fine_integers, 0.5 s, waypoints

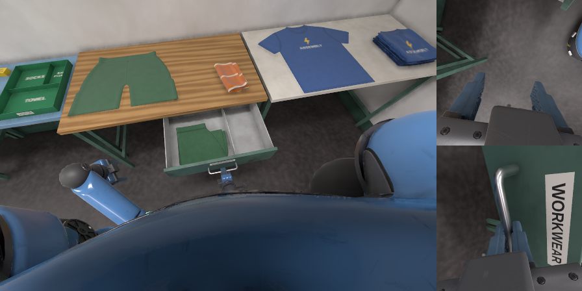R 324 -91 46, 77 0 -63, 63 1 77, 12. L 369 382 222, 32 0 -95, -90 -31 -31, 70. Base. Camera 93 -12 894, 42 -9 -90, -20 -98 0
32443,-9066,4639,16886,16966,7985,1186,36863,38160,22185,-23640,17174,-3947,7030,0,0,0

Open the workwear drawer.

30335,-9199,4493,17631,17678,7224,0,36714,38169,22262,-23628,17165,-3970,7030,-29,-4,0
